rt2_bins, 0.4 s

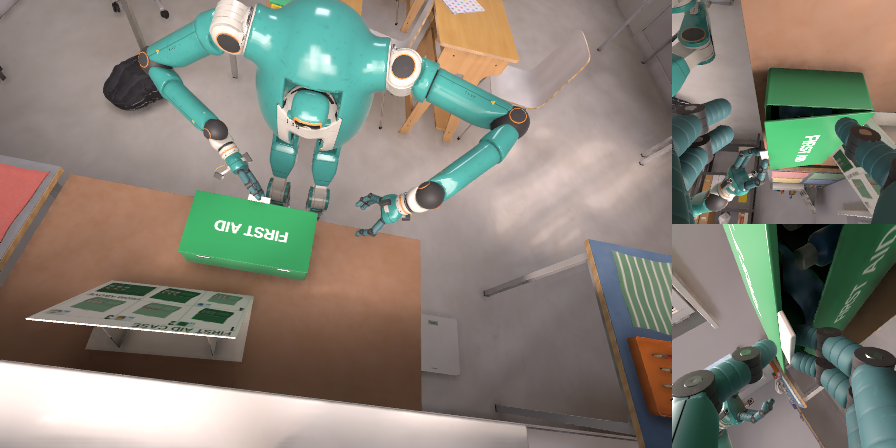R 340 -117 136, 62 68 -40, -53 -1 -85, 11, tips 0 -14 146, 12 14 147, -12 13 147. L 386 214 198, 0 -57 -82, 100 0 0, 80, tips 0 49 146, 12 -48 147, -12 -48 147. Base. Camera 841 31 1028, -45 12 -89, -11 98 18

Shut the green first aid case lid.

0 127 128 122 128 125 130 236 128 128 128 128 128 128 128 128 128 128 128 128 128 128 128 93 128 128 128 128 128 128 128 128 128 128 128 128
